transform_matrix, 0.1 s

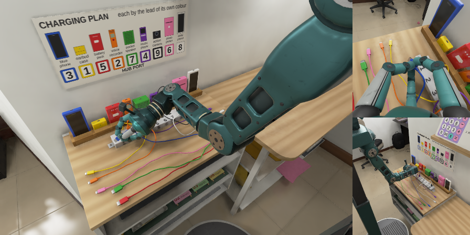R 495 194 91, 38 67 -64, 70 -66 -28, 4, tips 0 1 146, 12 7 152, -14 8 152. Base. Camera 10 283 592, 61 -42 -67, -55 -83 1
matrix: 0.607 0.696 0.382 0.495 0.337 -0.662 0.670 0.194 0.719 -0.278 -0.637 0.091; gripper: 0.004; thumb: 0.000 0.001 0.146; index: 0.012 0.007 0.152; middle: -0.014 0.008 0.152
base: 0.000 0.000 0.000

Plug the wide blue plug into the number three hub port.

matrix: 0.691 0.595 0.412 0.499 0.150 -0.675 0.723 0.196 0.707 -0.437 -0.555 0.080; gripper: 0.000; thumb: 0.000 0.004 0.144; index: -0.008 -0.005 0.139; middle: 0.004 -0.003 0.141
